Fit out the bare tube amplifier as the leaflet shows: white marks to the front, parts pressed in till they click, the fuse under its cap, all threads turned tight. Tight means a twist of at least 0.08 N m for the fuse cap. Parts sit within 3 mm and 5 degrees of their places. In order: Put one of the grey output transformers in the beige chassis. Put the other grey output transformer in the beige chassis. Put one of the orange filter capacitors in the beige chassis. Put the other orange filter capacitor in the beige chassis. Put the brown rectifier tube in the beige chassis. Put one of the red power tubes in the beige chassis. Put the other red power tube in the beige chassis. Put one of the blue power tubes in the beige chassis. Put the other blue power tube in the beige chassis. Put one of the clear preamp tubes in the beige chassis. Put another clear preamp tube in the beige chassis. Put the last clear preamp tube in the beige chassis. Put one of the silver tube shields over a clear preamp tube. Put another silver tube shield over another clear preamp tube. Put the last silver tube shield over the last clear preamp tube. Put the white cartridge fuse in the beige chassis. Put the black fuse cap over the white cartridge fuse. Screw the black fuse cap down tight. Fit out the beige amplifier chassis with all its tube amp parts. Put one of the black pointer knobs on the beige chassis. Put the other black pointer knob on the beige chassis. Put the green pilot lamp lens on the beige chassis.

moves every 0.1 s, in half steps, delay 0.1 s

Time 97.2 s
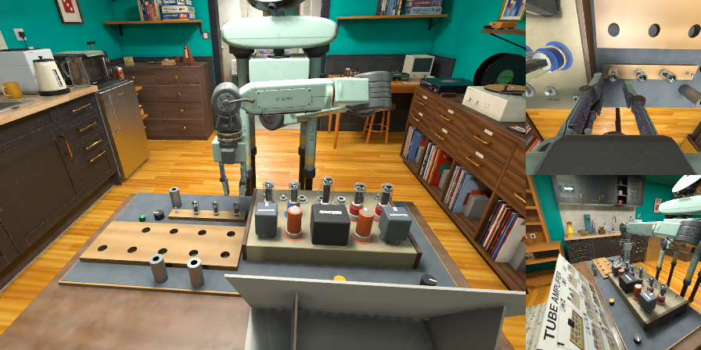C529 R477606410500600500400500508032e566546427

R500510500
hold
hold
R501514502
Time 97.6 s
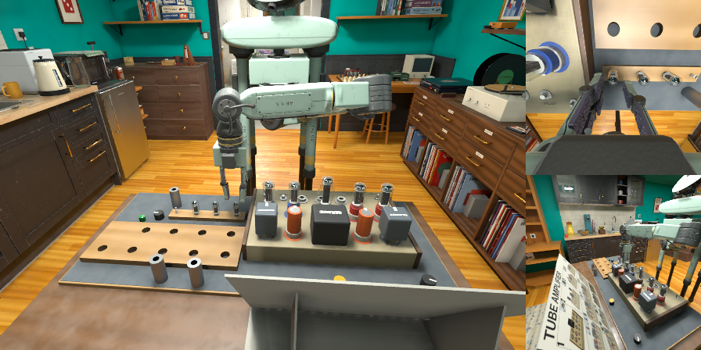C529 R477609410500600500400500508032e566547426

R501530502
R501542502
R500546500
R500538500
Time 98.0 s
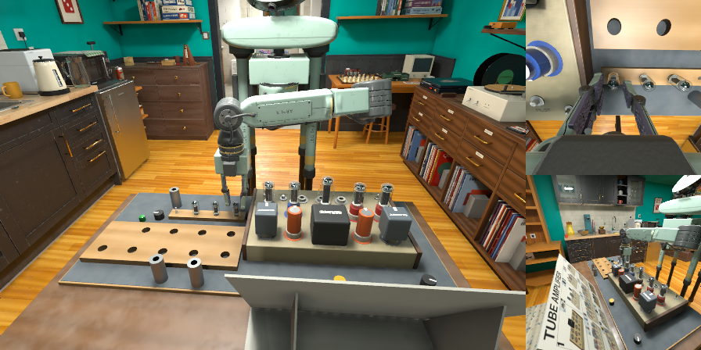C529 R477615411500600500400500508032e567550425

R500524500500500500468
R500510500
R500502500
hold
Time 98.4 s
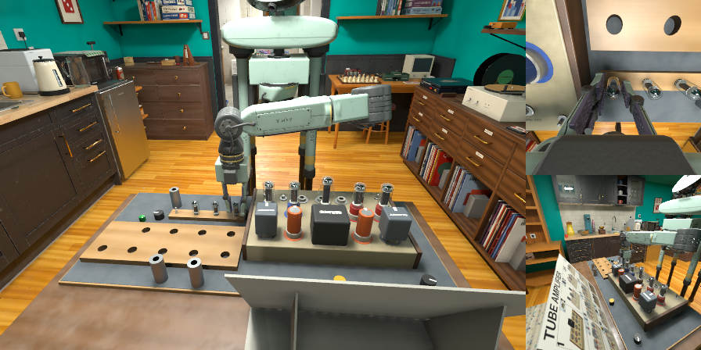C529 R477620411500600500400500508025e567552424

hold
hold
hold
hold
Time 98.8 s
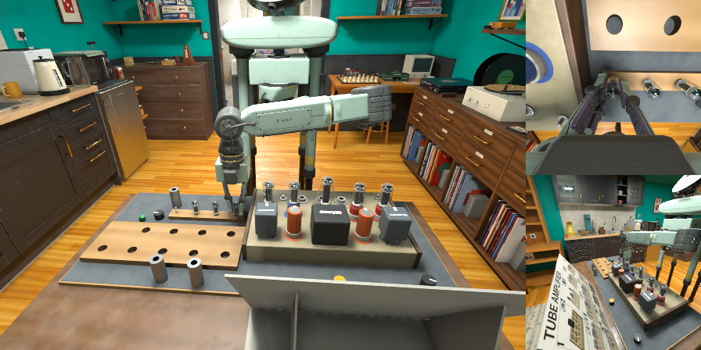C529 R477620411500600500400500508019e567552424

R500498500
R500482500
R500464500
R500442500
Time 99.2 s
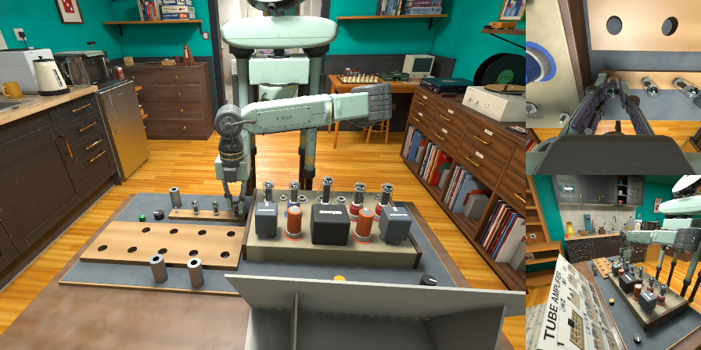C529 R477617411500600500400500508019e567552425

R504428500
R526432500500498500500
R554438499500494500500
R583448500502492499500
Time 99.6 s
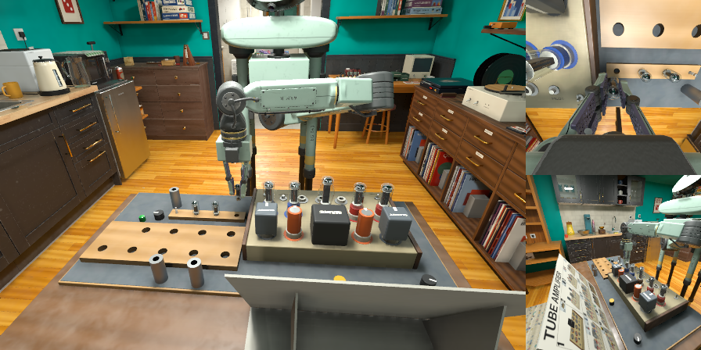C529 R481603411500600499400500506019e568546428

R604458500502490499500e571500583
R612470501502490499500
R614476501502488499500
R620482500501486497500
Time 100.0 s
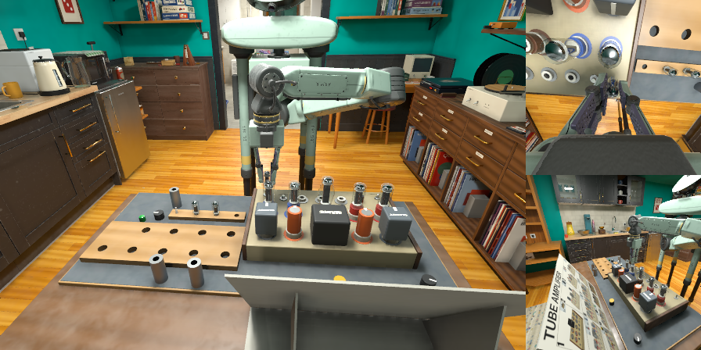C529 R503595411499600500400499499019e583547445

R621486501501486497500e551514600
R619492501502486499500e539492610
R616498500500486500500e529496602
R615504498499488498500e520496596
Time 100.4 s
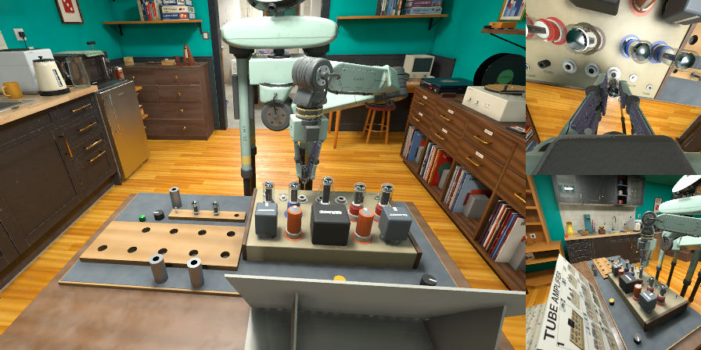C529 R528592411499600500401499489019e594550467

R606512499499490498500e511492585
R585522501501492497500e508500561
R564530500501494497500
R535528499
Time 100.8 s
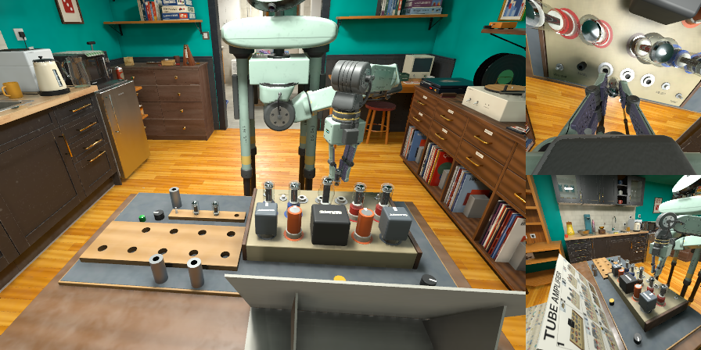C529 R549595411500600500402500482019e597550485

R512522500
R500512500
hold
hold
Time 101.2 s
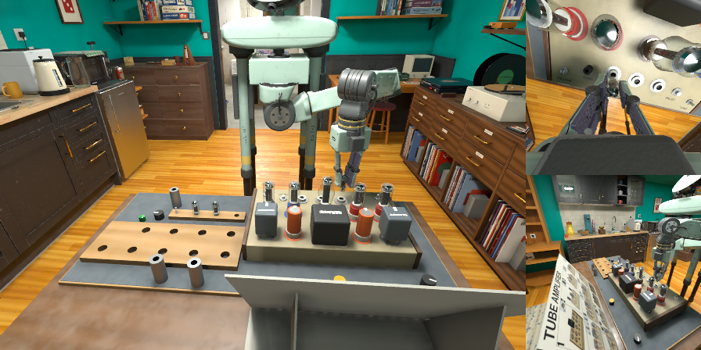C529 R552599411500600500402500481019e598553487

R500500500
R500502500
R500514500498500501500
R500524500
R500524500
R500520500
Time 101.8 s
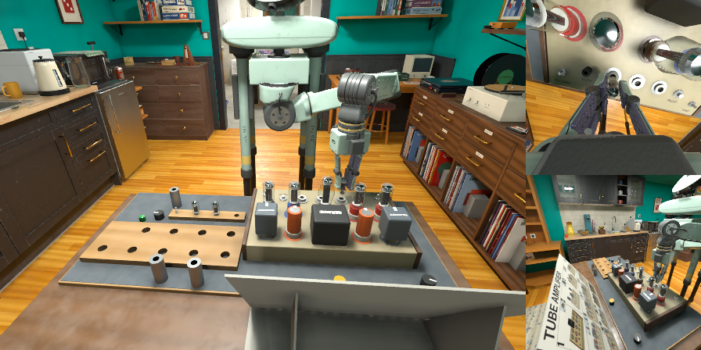C529 R552602411500600499402500481019e599554488

R500518500
R500518500
R500516500
R501514502
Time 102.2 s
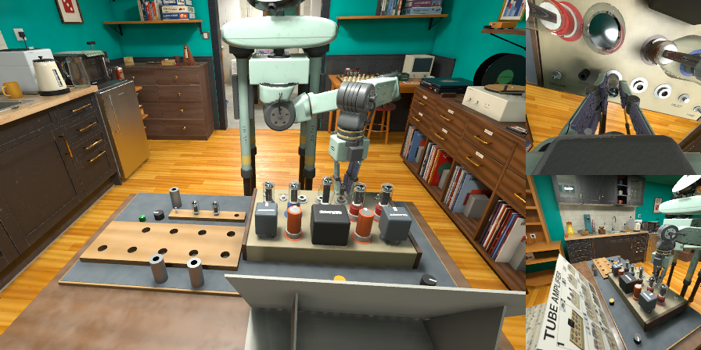C529 R552606411500600499402500481019e599556488

R501514502
R500516500
R500516500
R500516500
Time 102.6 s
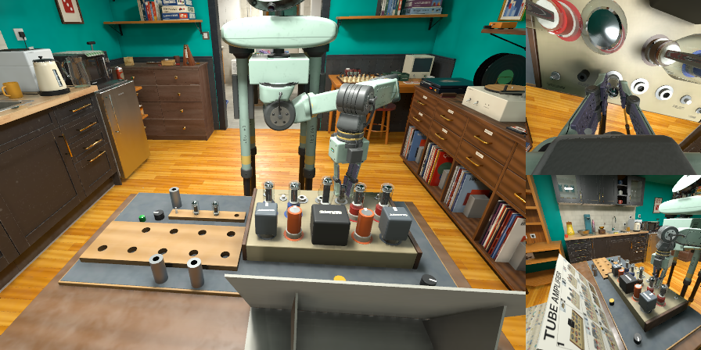C529 R552607411500600499402500481019e600557488

hold
R500514500
R500506500
R500498500
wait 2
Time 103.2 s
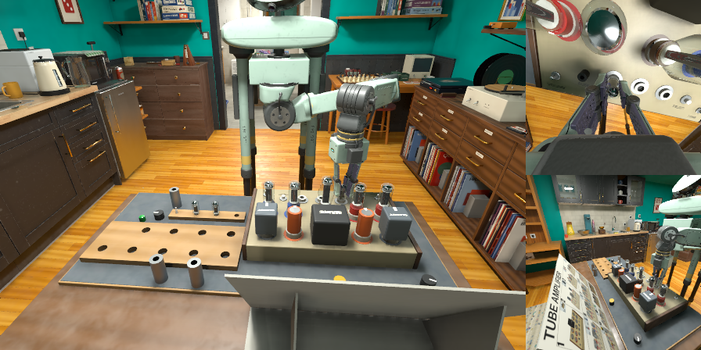C529 R552607411500600500402500481019e599557488

R500496500500500500513
hold
hold
hold
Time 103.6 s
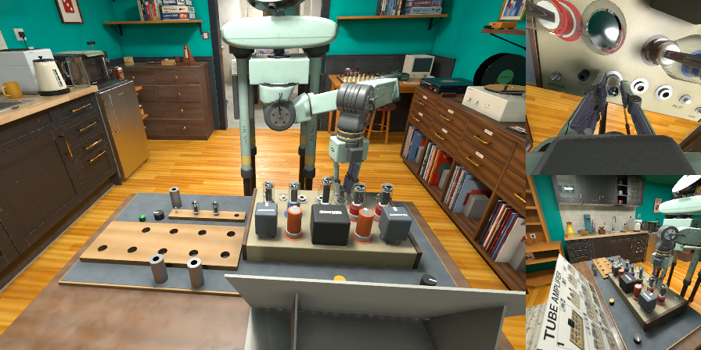C529 R552606411500600499402500481026e599557488

hold
hold
R500498500
R500484500
R500466500
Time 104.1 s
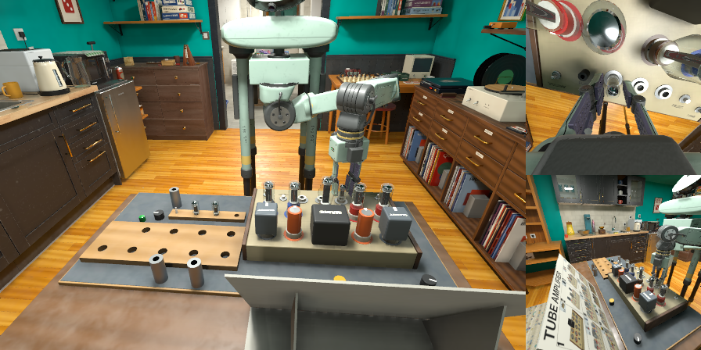C529 R552606411500600499402500481032e599557488

R498448501
R493440500
R468448499
R439466501e486464466
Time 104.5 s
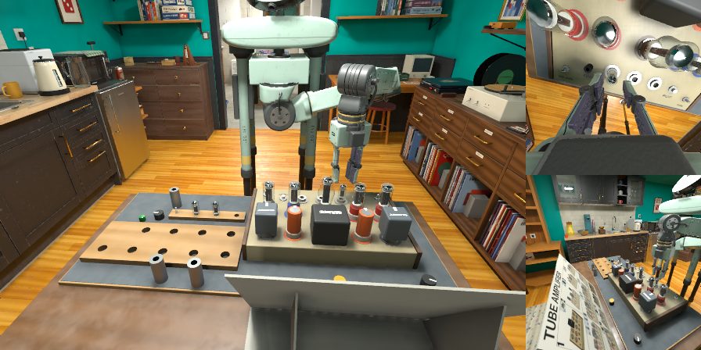C529 R550595411500600499402500481032e598552487

R411480502e481460451
R390490501e475458433
R380498500e467458421
R382504501501500502500e466480408
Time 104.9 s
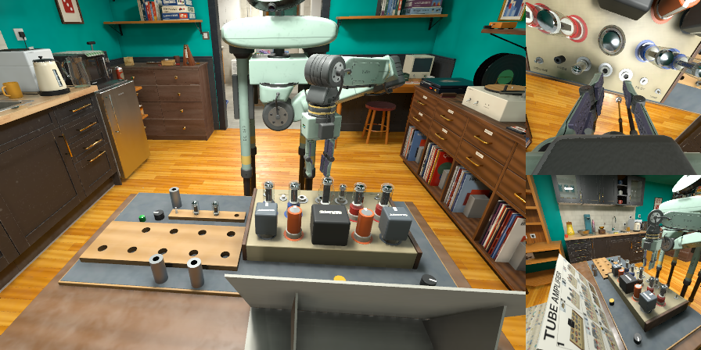C529 R530591411501600499402501481032e594543477

R378508501e463498393
R377512500e455510384
R381518502e446510388
R381520502e435516385
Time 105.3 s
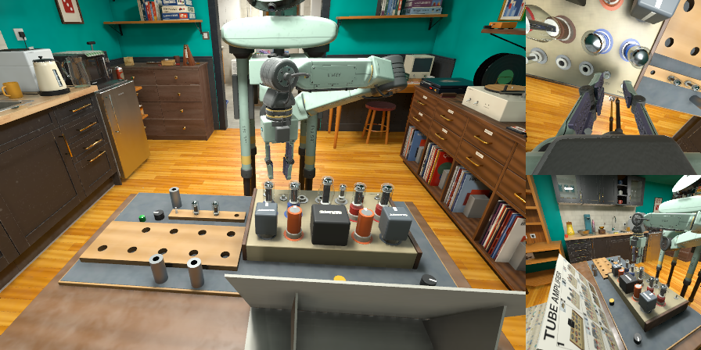C529 R504593411501600500402501481032e586541455

R382524501e425518389
R384526500e417504406
R390532501e414514412
R398536500e416530418
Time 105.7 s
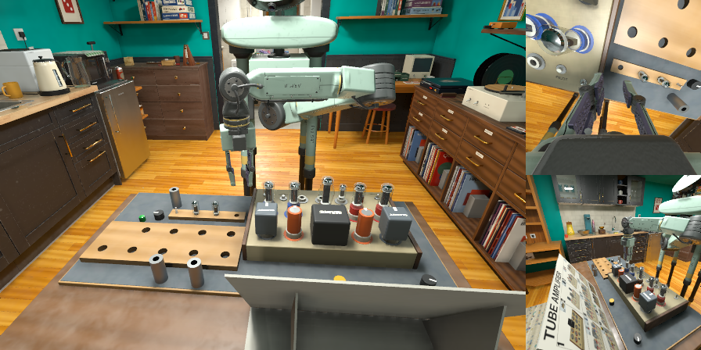C529 R479598412501600500402501481032e570542431

R420538501e431528439
R443538500
R467534500
R487526499
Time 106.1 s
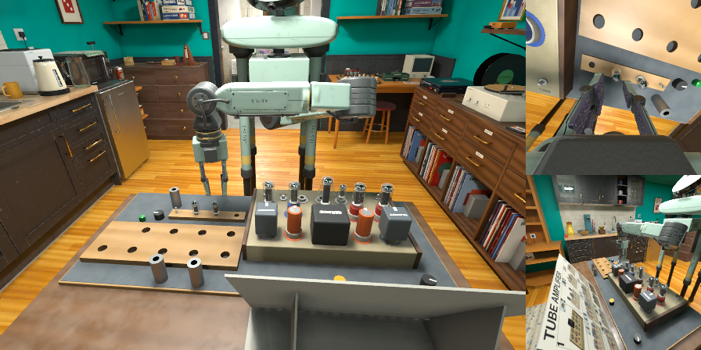C529 R463606412500600500402501481032e554547417

R499512498
hold
hold
hold
R500516500
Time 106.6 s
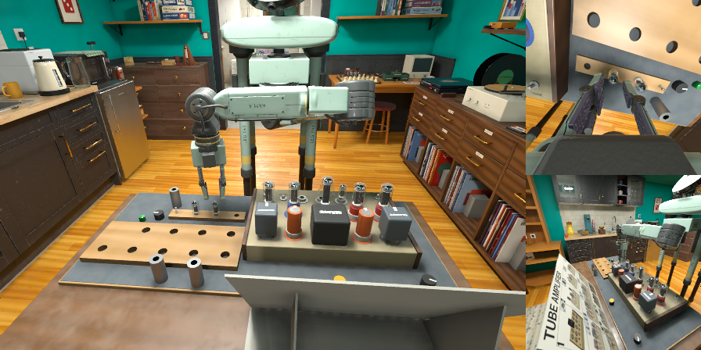C529 R462608412500600500402500481032e553548416

R501532502
R501544502
R500546500
R498538501
